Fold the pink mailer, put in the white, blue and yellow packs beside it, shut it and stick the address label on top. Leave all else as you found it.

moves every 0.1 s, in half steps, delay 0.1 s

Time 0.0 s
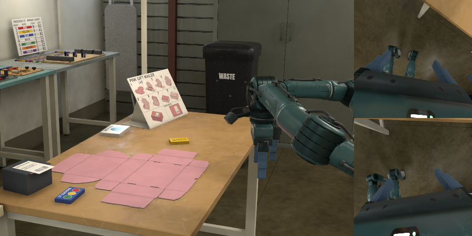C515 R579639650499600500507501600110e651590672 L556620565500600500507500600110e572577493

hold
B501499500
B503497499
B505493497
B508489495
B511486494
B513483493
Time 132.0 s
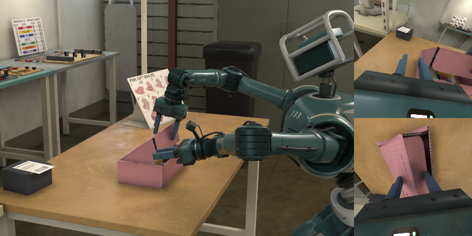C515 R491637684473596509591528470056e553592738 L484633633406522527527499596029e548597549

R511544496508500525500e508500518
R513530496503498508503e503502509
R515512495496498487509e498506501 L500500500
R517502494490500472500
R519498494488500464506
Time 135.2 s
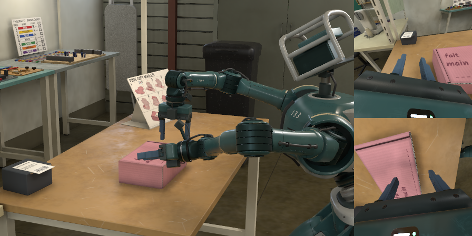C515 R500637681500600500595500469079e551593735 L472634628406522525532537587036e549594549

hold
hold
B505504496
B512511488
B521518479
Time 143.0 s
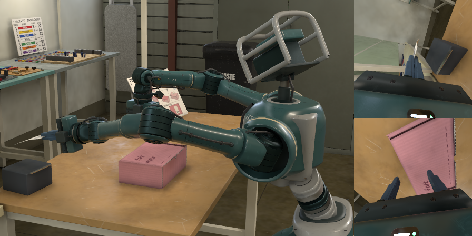C515 R470635689500600500591500458063e533592727 L400620640411521541519598491000e491588556

R481480513500476500500 L610500495494494489500e523476463
R481480513500474500479 L610498495494494489500e523470473
R482480510503476501500 L609500493494492489500e521472480
R482482510503478501483 L609502493494492489500e519474487
R489490506500486500500 L612500494497494491500e518472492
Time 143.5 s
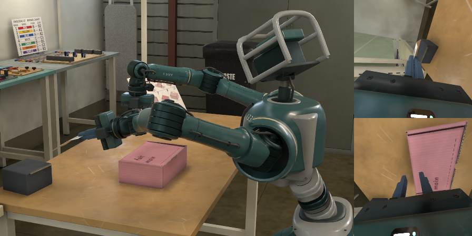C515 R465630692500600500598500479026e531590723 L429620638411531534529595489000e496582549

R497496503 L613498496497494492500
L611498498
L609498504
L599500524e497468547
L586502547e491462581
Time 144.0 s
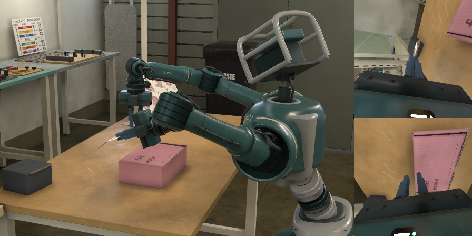C515 R465629692500600500599500484020e531590723 L459620638412536531534593488000e498575553

L570504565e488468601
L556506574e488478608
L547506583e492484614
L545506595e498490621
L544506599e507498620
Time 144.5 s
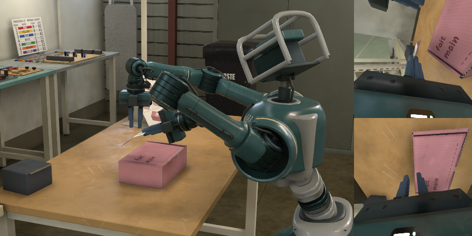C515 R465629692500600500599500484020e531590723 L476621658412536531534593488000e496569583

L542506600e513504614
L540506594e520508603
L536506583
L524504551
hold
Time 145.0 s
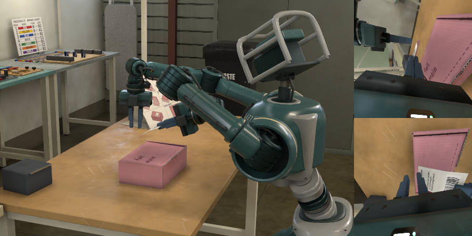C515 R465629692500600500599500484020e531590723 L486623682412536531534593488000e500571608

R499500498
hold
hold
hold
hold
L497498499
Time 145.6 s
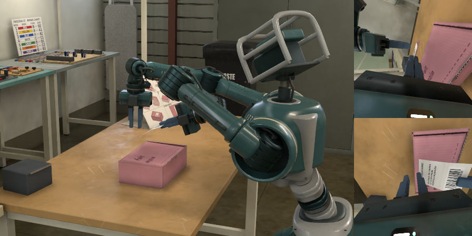C515 R465629692500600500599500484020e531590723 L486623683412536531534593488000e500571607

hold
hold
hold
L509524501
L517548501
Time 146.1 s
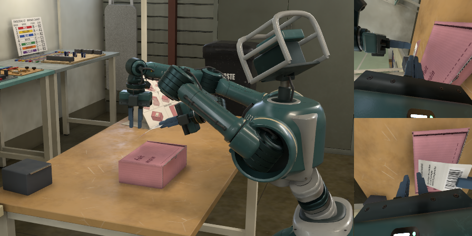C515 R465629692500600500599500484020e531590723 L487624683412536531534593489000e500572608

L521558499
R504504499 L520556497
R523526492 L520556496e502524531
R544550485 L518554496
R552566485 L516546497
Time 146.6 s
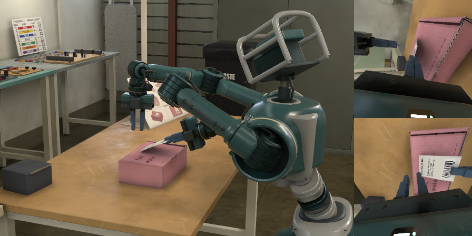C515 R469634691500600500599500484020e533593728 L492639682412535531533594489000e500579617

R545570485 L511538496
R528566490 L506522498
R513552496
R504538499
R500526500
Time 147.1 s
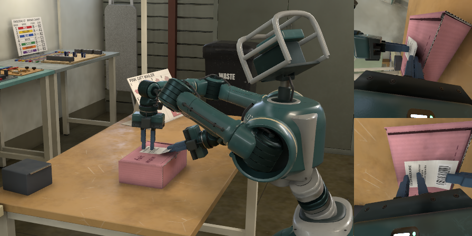C515 R476648689499600500599501484020e536599734 L493644682412535531533594488000e500582619

R500524500
L500502500499500498510
L500496500499500498507
L502492499500500500513
L508490497
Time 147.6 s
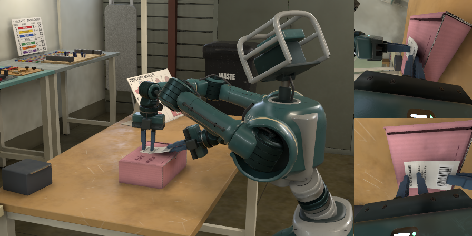C515 R476649689499600501599501483020e536599734 L494643682412535531533594488004e500582619

L515490493
L527486480499500496500
L535482465497500492500
L509482440494500481500e481474439
R500520500 L479486418489500472508
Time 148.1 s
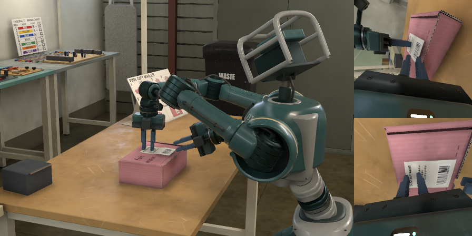C515 R476649689499600500599501483020e536599734 L500639674415542531540591486014e499578613

R502502499 L464488406487500468500
R511484496 L463490409489500466506
R538484487 L464488406489500466500
R558496478 L469486409489500468506
R542520486 L473488420489500472500e510508372
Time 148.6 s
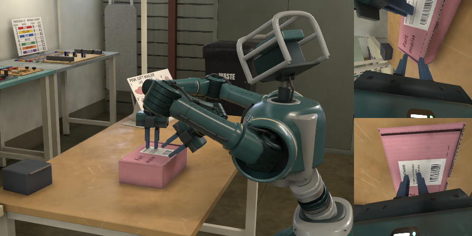C515 R483647686499600500599501484020e538598737 L491636649432569525565573477034e492577573

R515532495 L477492438490498478500e514506404
R502526499 L487496467496498487500
R502518499 L494500489
R504500499
R511484496
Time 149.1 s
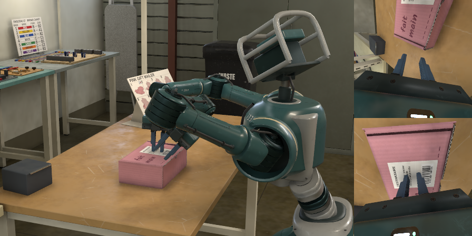C515 R485649685499600501599501484020e539599738 L488635640440577522572564475034e494578559

R534482489
R553496482
R539520485
R515534493499500498500
R502526499
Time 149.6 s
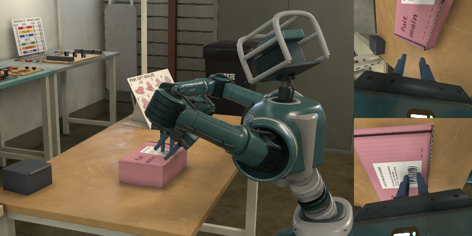C515 R493649682499600500599501484019e541599740 L488635640440577522572564475034e494578559

R501512502
R504474505e507482502
R511428513499500498507e514464504
R522404527e528456514
R532412540500500500519
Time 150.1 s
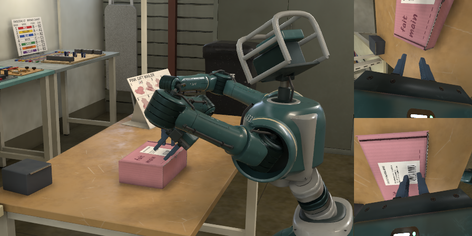C515 R496637685499600500599501483027e544593742 L488635640440577522572564475034e494578559

R530436539
R522456528
R511478515
hold
hold
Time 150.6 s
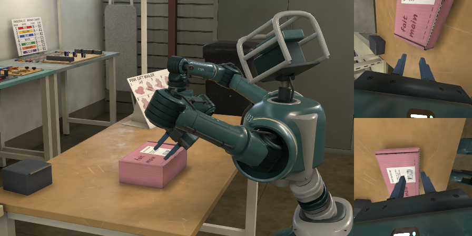C515 R501626692500600500599500484040e550589746 L488635640440577522572564475034e494578559

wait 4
L502502499
hold
hold
hold
R520488535500500500503 L488468483500500500505
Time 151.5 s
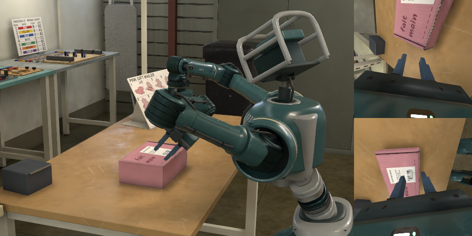C515 R501626692500600500599500484040e550589746 L488635640440577522572564475034e494578559

R541476571500500500510e563494544 L475436464500500500516
R552470586e580490549 L473420456
R548472581500500500509e581484540 L476428460498500501525
R538480563e564488527 L483454474
R527486542 L492480490
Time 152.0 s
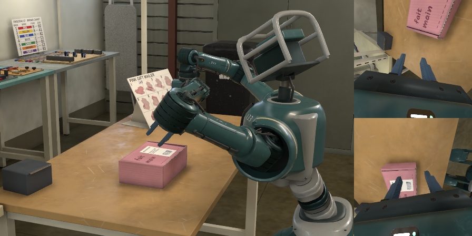C515 R512620711499600500599500483059e568587756 L482618631440577522572564474049e501577545

R511492521 L497494497
hold
hold
hold
hold
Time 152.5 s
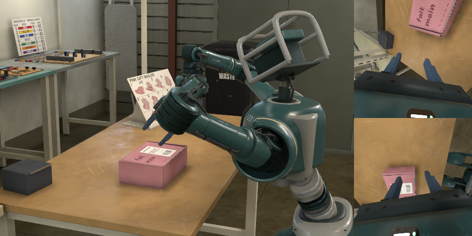C515 R514619714500600500599500484059e571587757 L482618630440577521572564474059e501577545

hold
hold
hold
hold
hold
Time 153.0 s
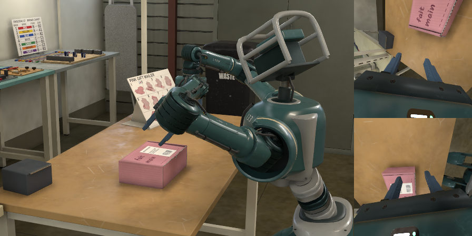C515 R514619714500600500599500483059e570587757 L482618630440577521572564474059e501577545

hold
hold
hold
hold
hold
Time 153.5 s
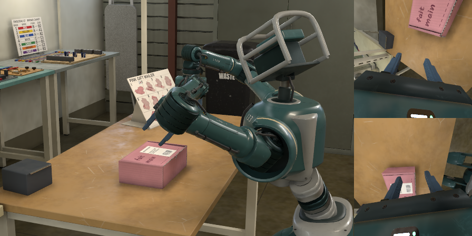C515 R514619714500600500599500483059e570587757 L482618630440577521572564474059e501577545

done
